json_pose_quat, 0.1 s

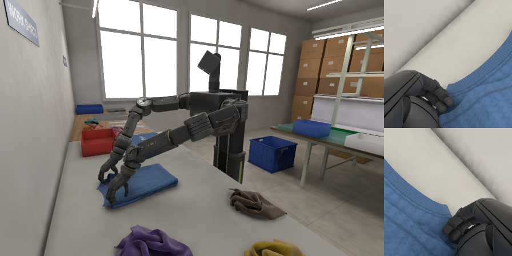R 630 -93 19, -11 -1 -99, 99 -2 -11, 40, tips 13 13 104, 17 65 105, 3 65 105, -10 66 102, -23 67 92. L 630 89 29, -10 0 -99, -99 1 10, 40, tips 12 -13 104, 18 -65 105, 3 -66 105, -10 -66 102, -24 -68 92. Base. Camera 780 834 514, -55 -80 -24, -82 56 3
{"right": {"position": [0.630, -0.093, 0.019], "rotation": [0.037, -0.711, -0.701, 0.042], "gripper": 0.040, "thumb": [0.013, 0.013, 0.104], "index": [0.017, 0.065, 0.105], "middle": [0.003, 0.065, 0.105], "ring": [-0.010, 0.066, 0.102], "little": [-0.023, 0.067, 0.092]}, "left": {"position": [0.630, 0.089, 0.029], "rotation": [0.038, 0.702, -0.711, -0.035], "gripper": 0.040, "thumb": [0.012, -0.013, 0.104], "index": [0.018, -0.065, 0.105], "middle": [0.003, -0.066, 0.105], "ring": [-0.010, -0.066, 0.102], "little": [-0.024, -0.068, 0.092]}, "base": [0.000, 0.000, 0.000]}

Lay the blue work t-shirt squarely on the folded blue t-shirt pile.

{"right": {"position": [0.630, -0.093, 0.017], "rotation": [0.035, -0.711, -0.701, 0.038], "little": [-0.023, 0.068, 0.091]}, "left": {"position": [0.631, 0.088, 0.023], "rotation": [0.031, 0.702, -0.711, -0.030], "middle": [0.003, -0.066, 0.106]}}
